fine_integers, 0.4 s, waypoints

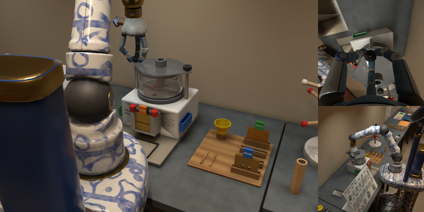R 526 36 258, -1 0 -100, 56 -83 -1, 21, tips 0 -19 146, 16 8 145, -15 11 146. Base. Camera -509 -299 654, 85 21 -48, 23 -97 -2
52622,3621,25800,-30022,-9102,142,2107,0,-1945,14596,1557,843,14548,-1497,1080,14585,0,0,0

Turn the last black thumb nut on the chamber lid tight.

52622,3822,25931,-30414,-7770,99,1709,0,956,12920,-1757,-840,11950,1394,-1628,11883,28,13,10
